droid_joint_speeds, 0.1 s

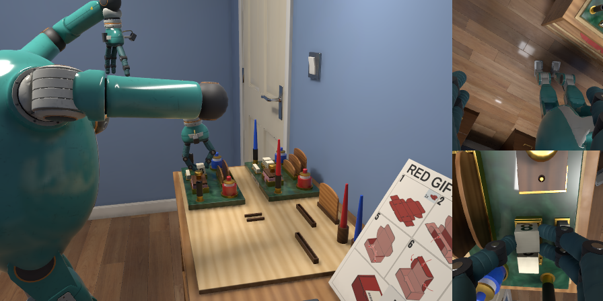R joints 83 39 -76 94 76 -83 -78, 474 -72 79, 11 -4 -99, -87 48 -11, 21, tips 0 -20 145, 12 19 147, -12 19 146. L joints 97 79 -50 112 -63 112 -27, 358 253 383, 0 -1 -100, 0 -100 1, 126, tips 0 75 145, 12 -74 147, -12 -74 147. Torso joints 485. Base. Camera -181 -1047 507, 59 75 -31, 78 -62 -3

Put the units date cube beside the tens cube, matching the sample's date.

[0.00, -0.01, 0.00, 0.03, 0.00, -0.01, 0.04, 0.95, 0.000, 0.000, 0.000, 0.000, 0.000, 0.000, 0.000, 0.000, 0.000, 0.00, 0.00, 0.00, 0.00, 0.00, 0.00, 0.00, 0.00, 0.000, 0.000, 0.000, 0.000, 0.000, 0.000, 0.000, 0.000, 0.000, 0.000, 0.000, 0.000, 0.00]
